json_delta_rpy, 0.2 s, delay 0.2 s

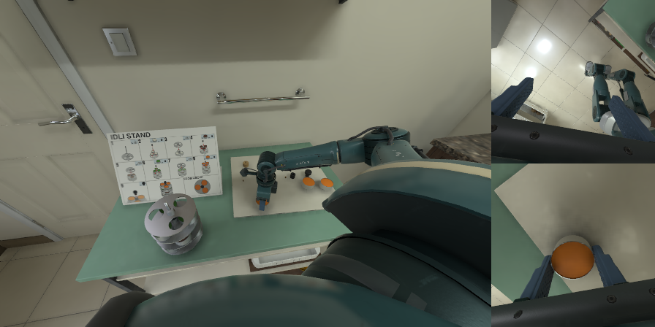R 391 -333 36, 0 0 -100, 70 -71 0, 55. L 277 401 502, 0 0 -100, 0 -100 0, 110. Base. Head -34 41. Camera 99 -47 596, 62 -42 -66, -56 -83 0

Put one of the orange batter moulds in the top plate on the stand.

{"right": {"position": {"x": -0.1, "y": -0.2, "z": 13.0}, "grip": 0.40}}
